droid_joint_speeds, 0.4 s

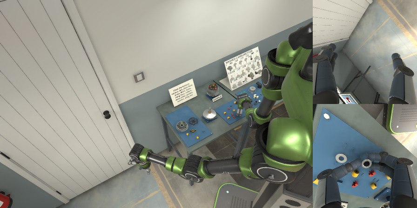R joints 69 0 76 -15 -44 -153, 211 -603 846, -1 10 -99, -3 99 10, 12, tips 0 -15 129, 12 15 130, -12 14 130. L joints 0 38 50 0 -99 0, 727 220 1018, 48 0 -88, -88 0 -48, 126, tips 0 75 145, 12 -74 147, -12 -74 147. Torso joints 833. Base. Camera 211 614 2184, 40 -58 -71, -89 -43 -15

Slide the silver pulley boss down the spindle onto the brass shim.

[-0.14, -0.05, 0.29, -0.03, -0.27, 0.09, 1.00, 0.000, 0.000, 0.000, 0.000, 0.000, 0.000, 0.000, 0.000, 0.000, 0.00, 0.00, 0.00, 0.00, 0.00, 0.00, 0.00, 0.000, 0.000, 0.000, 0.000, 0.000, 0.000, 0.000, 0.000, 0.000, 0.000, 0.000, 0.000, 0.000]
